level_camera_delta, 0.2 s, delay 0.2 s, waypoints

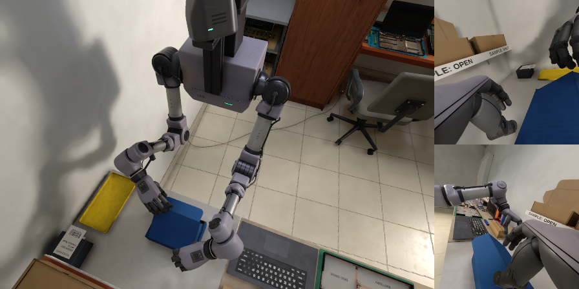R -190 910 319, 44 89 -15, 41 -34 -85, 52, tips 15 13 124, 23 80 125, 5 80 125, -14 80 122, -35 80 109. L -115 955 143, -37 91 19, 86 26 44, 29, tips 15 -25 125, 22 -69 126, 5 -69 125, -13 -69 122, -33 -70 109. Base. Camera 1921, 1 84 54, 100 -1 0

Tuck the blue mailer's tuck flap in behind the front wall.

R521498497489499487501t500500500i500500500m500500500r500500500l500499500 L453517494501499511499t500500500i500501499m500500500r500500500l500500500 B500501500
